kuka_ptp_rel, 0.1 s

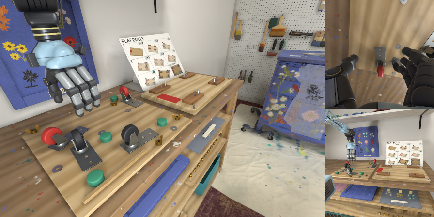R joints -27 50 -40 86 37 58 155, 819 56 120, 0 0 -100, -100 -2 0, 119, tips 0 -72 176, 30 70 178, 0 70 178, -30 70 178. Torso joints 497. Base. Camera 357 304 321, 42 -77 -48, -89 -46 -4

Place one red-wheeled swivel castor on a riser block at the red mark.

PTP_REL {A1 -0.93, A2 0.52, A3 0.31, A4 -1.30, A5 -0.02, A6 0.46, A7 1.18}
GRIP(119.6)
